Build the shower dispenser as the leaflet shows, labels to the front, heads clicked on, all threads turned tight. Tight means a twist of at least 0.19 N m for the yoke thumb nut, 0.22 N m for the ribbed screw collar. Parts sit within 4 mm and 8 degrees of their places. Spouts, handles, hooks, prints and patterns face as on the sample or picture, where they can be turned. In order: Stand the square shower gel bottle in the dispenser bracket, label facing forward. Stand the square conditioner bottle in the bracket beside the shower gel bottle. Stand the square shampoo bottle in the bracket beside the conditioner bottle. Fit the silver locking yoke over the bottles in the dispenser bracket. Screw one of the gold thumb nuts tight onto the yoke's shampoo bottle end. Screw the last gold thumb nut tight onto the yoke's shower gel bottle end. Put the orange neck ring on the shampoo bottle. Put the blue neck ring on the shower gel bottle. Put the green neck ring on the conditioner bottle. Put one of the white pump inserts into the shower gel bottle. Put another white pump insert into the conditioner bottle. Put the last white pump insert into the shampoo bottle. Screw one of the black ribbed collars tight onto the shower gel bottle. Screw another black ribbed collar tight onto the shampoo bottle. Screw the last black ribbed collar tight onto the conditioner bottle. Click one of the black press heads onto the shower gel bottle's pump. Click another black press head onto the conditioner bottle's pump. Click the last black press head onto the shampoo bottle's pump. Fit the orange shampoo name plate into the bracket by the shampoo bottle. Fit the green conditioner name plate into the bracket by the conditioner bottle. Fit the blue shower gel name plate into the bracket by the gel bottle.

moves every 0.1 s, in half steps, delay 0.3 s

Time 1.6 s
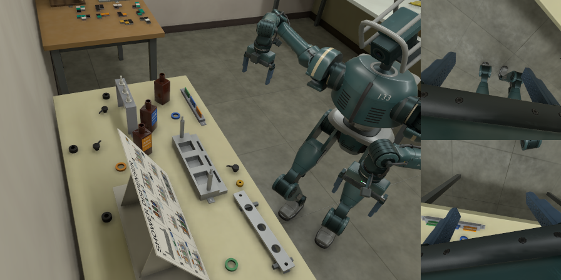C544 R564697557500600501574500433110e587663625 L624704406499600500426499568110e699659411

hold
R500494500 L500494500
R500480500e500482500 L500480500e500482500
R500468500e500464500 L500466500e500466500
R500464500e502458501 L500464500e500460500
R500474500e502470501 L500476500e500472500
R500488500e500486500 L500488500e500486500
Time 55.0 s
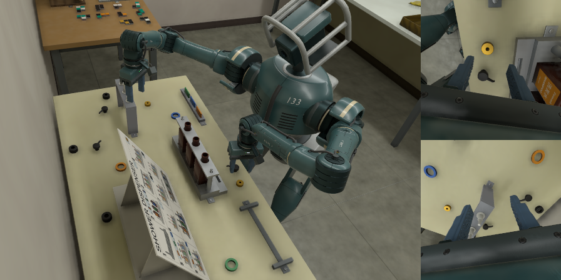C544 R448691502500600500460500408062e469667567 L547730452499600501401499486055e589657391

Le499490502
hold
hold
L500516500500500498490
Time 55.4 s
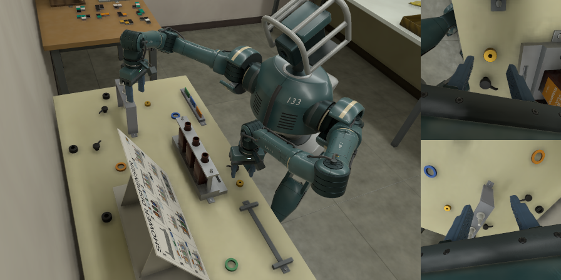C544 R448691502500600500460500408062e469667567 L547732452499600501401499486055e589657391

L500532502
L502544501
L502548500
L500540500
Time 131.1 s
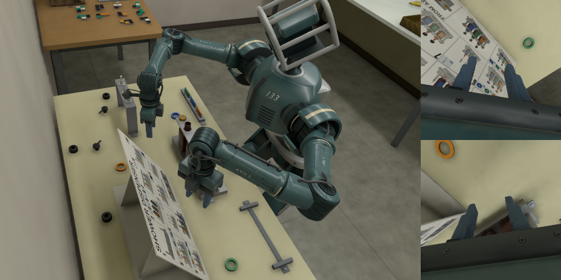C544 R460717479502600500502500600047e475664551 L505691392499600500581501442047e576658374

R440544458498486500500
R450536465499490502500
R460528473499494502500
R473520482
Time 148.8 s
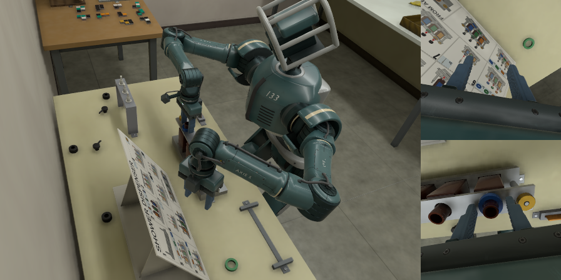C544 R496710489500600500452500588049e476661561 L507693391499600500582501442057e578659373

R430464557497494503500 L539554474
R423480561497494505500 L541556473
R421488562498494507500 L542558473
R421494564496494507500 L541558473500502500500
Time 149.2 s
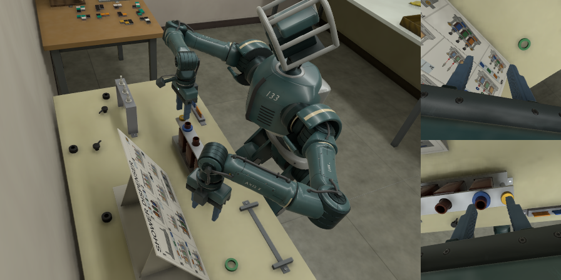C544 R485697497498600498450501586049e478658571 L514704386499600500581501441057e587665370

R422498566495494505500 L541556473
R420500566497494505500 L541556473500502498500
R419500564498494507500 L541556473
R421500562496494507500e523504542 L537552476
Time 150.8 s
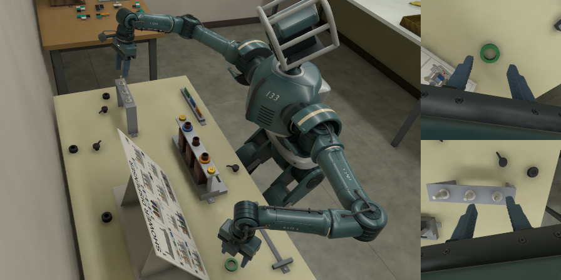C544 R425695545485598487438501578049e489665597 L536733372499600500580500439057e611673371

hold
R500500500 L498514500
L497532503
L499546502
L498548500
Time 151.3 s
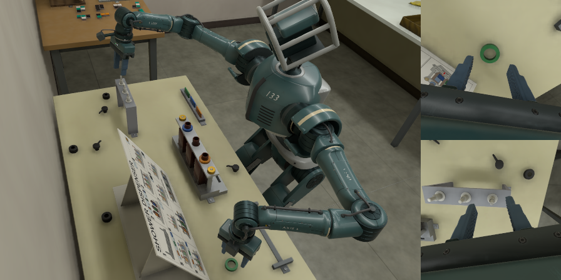C544 R424695546485598488438500578049e489665597 L536733372499600500580500439057e611674370

L500540500
L500528500
L500514500
hold
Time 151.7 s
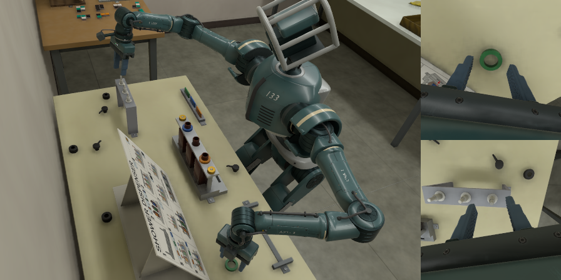C544 R424695546485598488438500578049e489665597 L535742372500600500579500439057e610675370

hold
hold
L500500500500500500476
hold
hold
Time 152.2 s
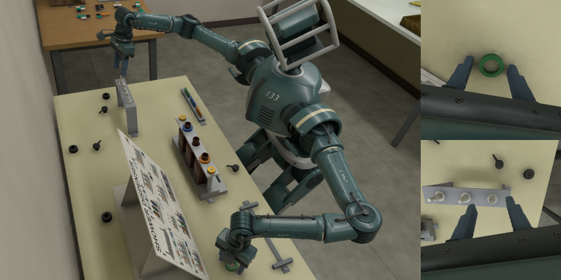C544 R424695546485598488438500578049e489665597 L535745372499600500579500439057e610676370

hold
hold
hold
hold
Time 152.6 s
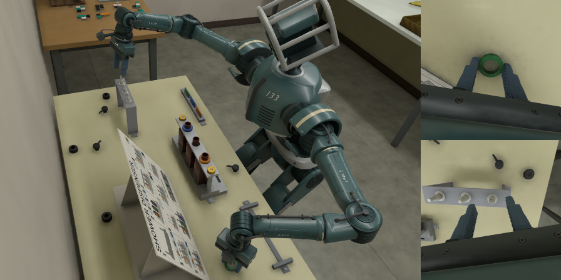C544 R424695546485598488438500578049e489665597 L535745372499600500579500439039e610676370

hold
L499480502
L497460511
L486446533e491486496
L475444554e474486494
L467448571e459488492
L463456582e448490497
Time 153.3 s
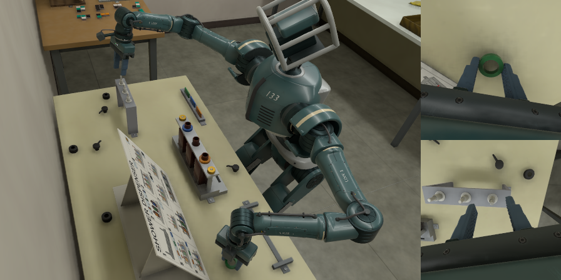C544 R424695546485598488438500578049e489665597 L535740374499600500580500439039e609674370

L459460589e437486498
L459462589
L458460587
L458458585
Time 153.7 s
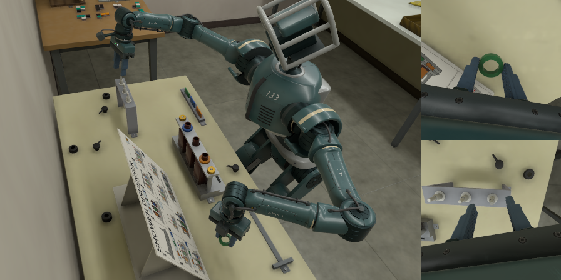C544 R424695546485598488438500578049e489665597 L526728393499600500580500439039e598671369

L458458585
L458456587
L460456587e416468528
L462458586
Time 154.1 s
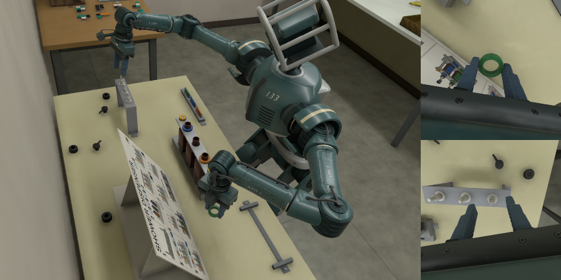C544 R424695546485598488438500578049e489666597 L517719412500600500580500439039e581668371

L465460590
L470464592
L475470597
L482474598499500502500e430470555
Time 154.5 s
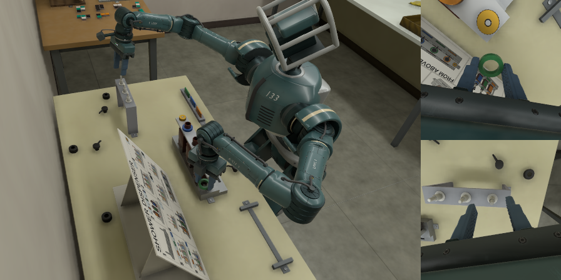C544 R424695546484598488438500578049e489666597 L510711428500600500580500439039e563662378

L486478599e434472558
L491482600e438474564
L494492590
L495500578
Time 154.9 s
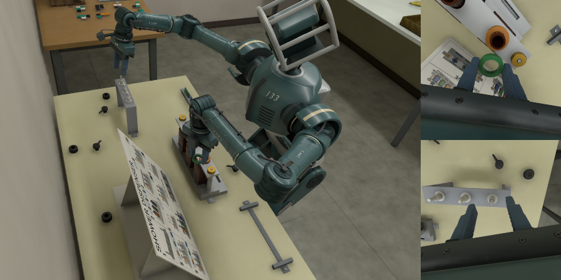C544 R424695546485598488438500578049e489665597 L505704449499600499580500440039e547656390

L496510550
L497518528
L499514511
hold
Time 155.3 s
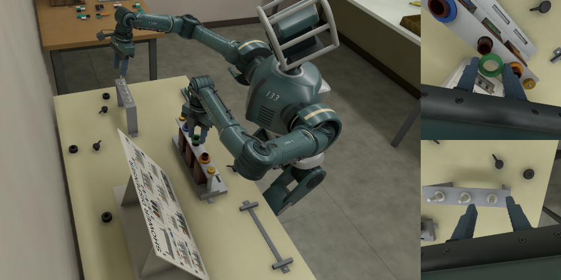C544 R424695546485598488438500578049e489666597 L504703468499600500580500439039e537654401

hold
L500500500
hold
L500504500
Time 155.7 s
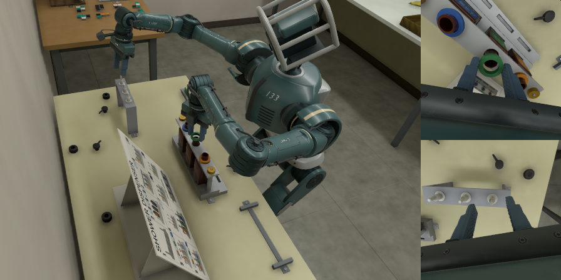C544 R424695546485598488438500578049e489666597 L504705470499600500580501440039e536655402

L500506502
L500510500
L500510500
L500512500
L500512500
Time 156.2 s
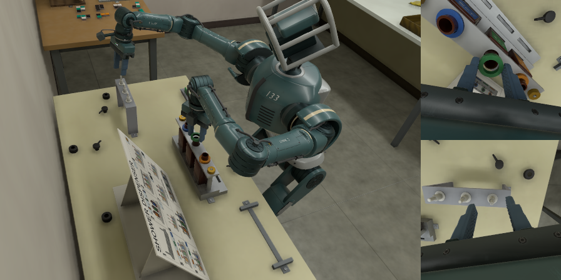C544 R424695546485598488438500578049e489666597 L504707470499600500580501439039e536655402

L500512500
L500510500
L500510500
L500512500
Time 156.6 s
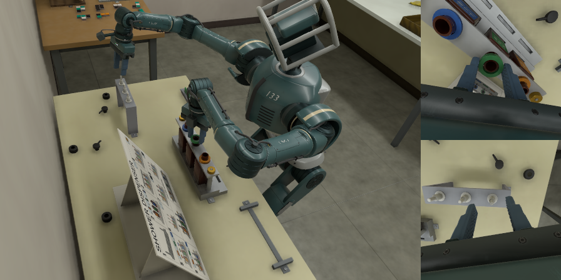C544 R424695546485598488438500578049e489666597 L504709470499600500580501439039e536657402

L500512500
L500512500
L500510500
L500510500
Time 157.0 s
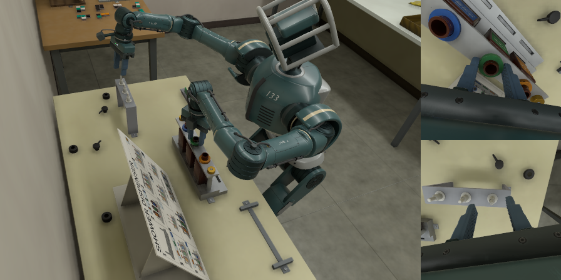C544 R424695546485598488438500578049e489666597 L504711470499600500580501439039e536658402

hold
hold
R500500500500500500486 L500502500500500500510
hold
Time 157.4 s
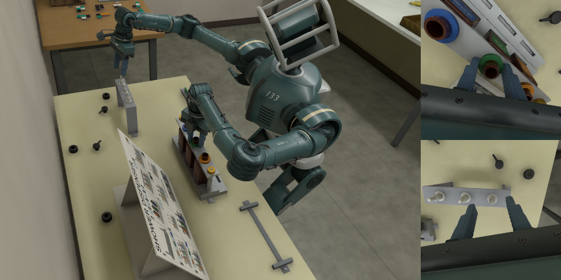C544 R424695546485598488438500578049e489666597 L504713470499600500580501439039e535659401

hold
hold
R500502500 L500496500
R500518500 L500482500
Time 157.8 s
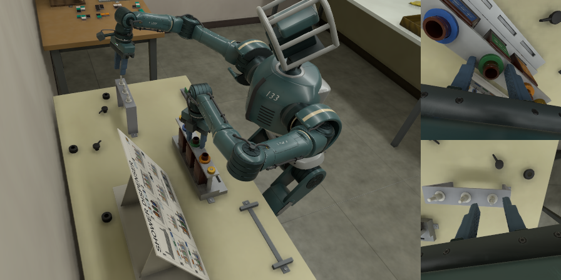C544 R424695546485598488438500578035e489666597 L504713470499600500580500439049e535659401

R500534500 L500464500
R500548500 L500458500e505474503
R500554500 L500462500e505474503
R500546502 L500476500
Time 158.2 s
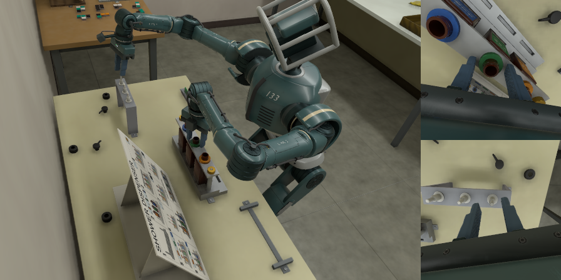C544 R425699546485598488438500578035e489667597 L504709470499600500580501440049e536657402

R500532502
R500516500
hold
hold
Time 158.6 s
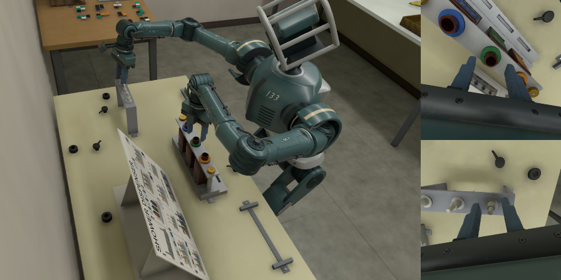C544 R425708546485598487438500578035e490670599 L504704470499600500580501440049e536654402

R500498500499500502465
hold
R500500500500500500500
hold
hold
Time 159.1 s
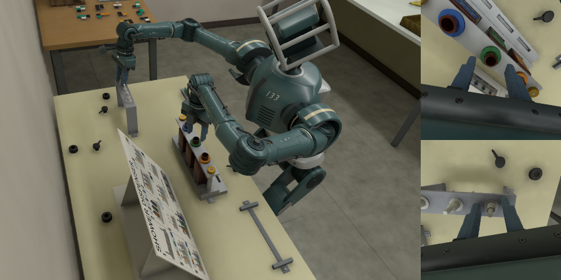C544 R425709546484598487438500578026e491670600 L504704470499600500580501440049e536654402

hold
hold
hold
R500480500 L502496485500496500495
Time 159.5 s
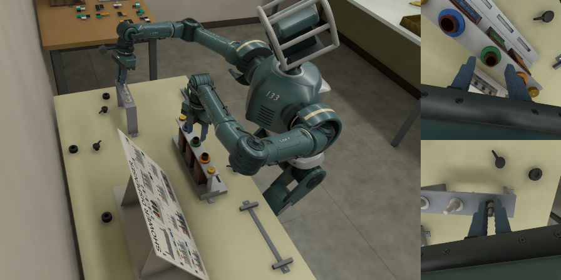C544 R425709546484598487438500578012e490670599 L504704470499600500580501440049e536654402

R500456500 L507494469500492500500
R500430500 L511492456500480500500
R500414500 L514490449500466500500
R500402500 L515490447500454500500
R501398498e492454475 L515490445500446500500
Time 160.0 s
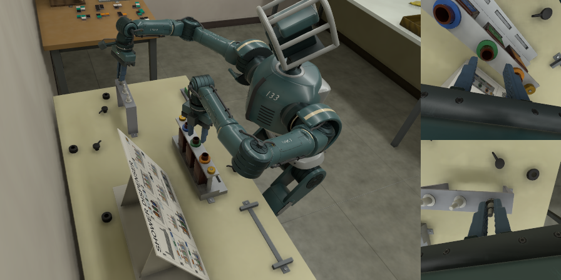C544 R424700546484598487438500578012e490668598 L505703464499600500584501446044e540654398

R507398494 L515490445500440500500e546488463
R517406487502498500500 L515490447500440500500
R542430464500488500500e500466485 L513490447500440500500
R564456444500480500500e508470500 L513490447500440500500
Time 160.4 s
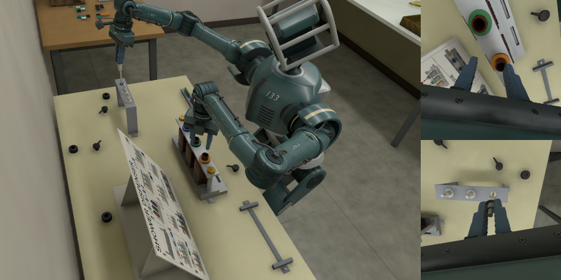C544 R425676545484598487438500578012e488659593 L509701451499600500599501488044e549652389

R577478437500474500500e512474507 L515490447500442500500
R582488433500470500500e510482506 L513488447500440500500
R582494433500468498500e501490496 L513490447500440500500
R581498431500466498500e498494492 L513490447500440500500
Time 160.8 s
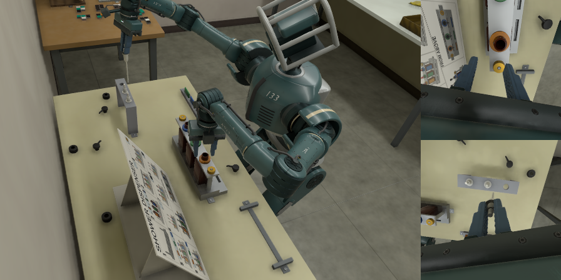C544 R437668535485598486428499569012e489652591 L511699441499600500596501526044e559651383

R583502431500466498500 L515490445500440500500
R584500433500468498500 L515490445500442500500
R581500431500468498500 L513490447500442500500
R581500431498468500500 L513490447500440500500
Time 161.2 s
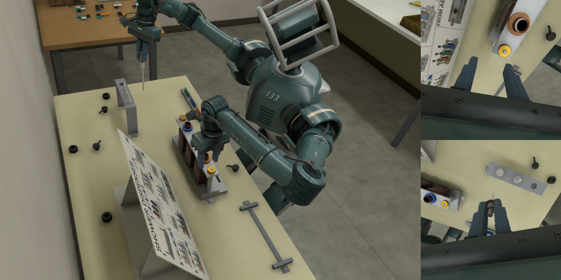C544 R455667521489598483413499550012e488650590 L514696429499600500575500566044e569651378

R582502433498466500500 L513490445500440500500
R582502433500468498500 L513490447500442500500e543498489
R582504433500468498500 L513490447500442500500
R580504434500470500500e489478451 L515490445500444500500
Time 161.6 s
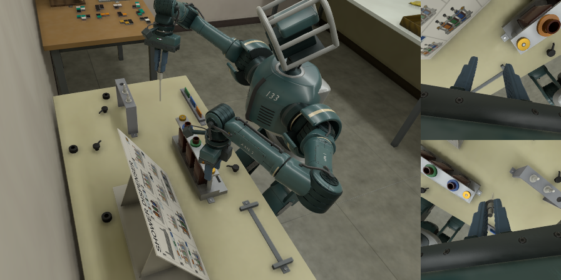C544 R473667506494598480404499527012e486647583 L517694417499600501539500592044e578653374

R570506443500478500500 L515490447500454500500
R560510452500484498500 L514490451500466500500
R541518467 L510492460500482500500
R524520479 L507494471500492500500
